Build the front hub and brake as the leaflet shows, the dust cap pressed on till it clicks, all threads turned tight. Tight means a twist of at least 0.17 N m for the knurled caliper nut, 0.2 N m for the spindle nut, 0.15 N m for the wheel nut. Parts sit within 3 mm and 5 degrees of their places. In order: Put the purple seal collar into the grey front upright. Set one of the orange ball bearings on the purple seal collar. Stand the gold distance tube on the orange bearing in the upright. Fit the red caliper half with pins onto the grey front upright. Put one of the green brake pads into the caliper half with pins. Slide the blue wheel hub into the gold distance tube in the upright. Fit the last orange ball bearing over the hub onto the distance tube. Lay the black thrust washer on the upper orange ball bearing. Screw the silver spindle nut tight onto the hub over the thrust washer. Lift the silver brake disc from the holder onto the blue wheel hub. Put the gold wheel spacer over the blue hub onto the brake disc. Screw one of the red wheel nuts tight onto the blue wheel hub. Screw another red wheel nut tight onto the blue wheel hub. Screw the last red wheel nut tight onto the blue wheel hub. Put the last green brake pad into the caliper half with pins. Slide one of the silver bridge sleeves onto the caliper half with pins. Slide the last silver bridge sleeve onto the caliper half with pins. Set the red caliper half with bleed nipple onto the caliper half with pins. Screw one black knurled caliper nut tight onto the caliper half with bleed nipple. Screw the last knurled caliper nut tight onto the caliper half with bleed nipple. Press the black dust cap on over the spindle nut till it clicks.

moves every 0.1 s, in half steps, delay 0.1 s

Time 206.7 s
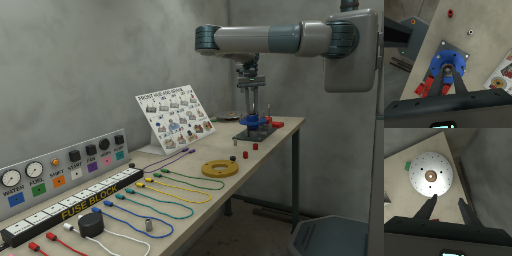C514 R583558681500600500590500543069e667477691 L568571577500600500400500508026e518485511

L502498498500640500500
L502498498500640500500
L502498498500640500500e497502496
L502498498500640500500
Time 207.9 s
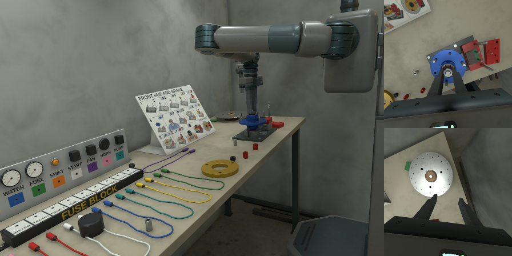C514 R583558681500600500590500543069e667477691 L568571577500600500580500560026e518484511

L502500496500588500500
L502500496500572500500
L502500498500546500500
hold
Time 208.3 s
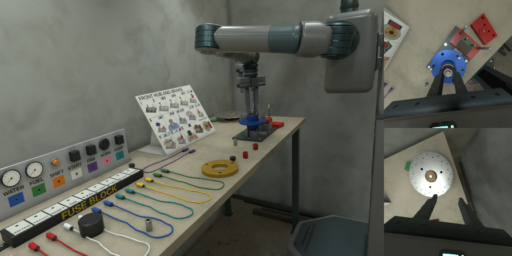C514 R583558681500600500590500543069e667477691 L568571577500600500598500521026e518484511

hold
hold
L502498498500506500511
hold
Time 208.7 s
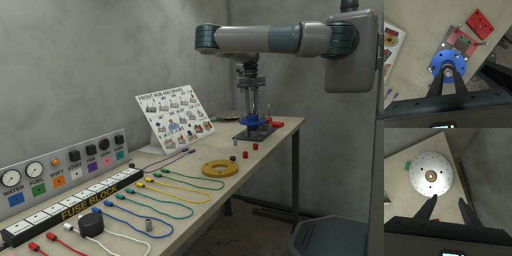C514 R583558681500600500590500543069e667477691 L568571577500600500600500509027e518484511

L500498498500504500500
hold
L501496496
L501484496
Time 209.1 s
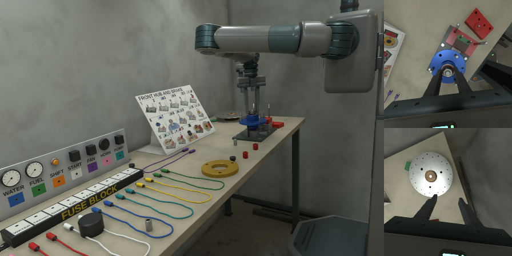C514 R583558681500600500590500543069e667477691 L568571577500600500600500506038e518484511

L500472498
L500466498
L502468498
L502478496
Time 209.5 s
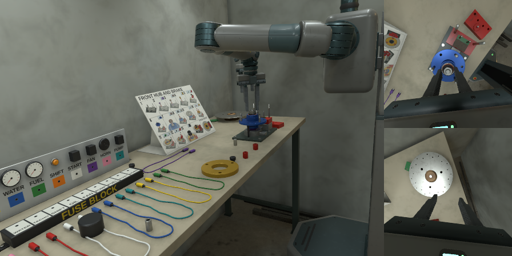C514 R583558681500600500590500543069e667477690 L568567577500600500600500506038e518481511

hold
hold
L500498498
hold
R500498498500498500540 L500496500500498500540e501496504
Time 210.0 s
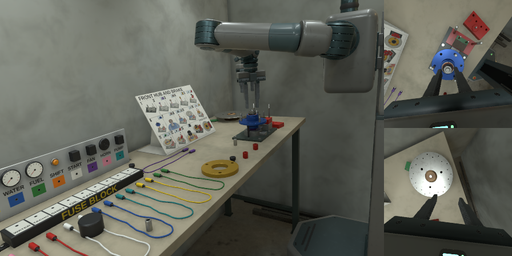C514 R583558681500600500590500543069e667477691 L568565577500600500600500506038e518480510

R498504504502488500540 L497484508500490500540e505486509
R495510511504474502540 L493474521498478500540
R492520519507454505510 L487476541498458500540
R489524527509440507500 L482486560498440498540
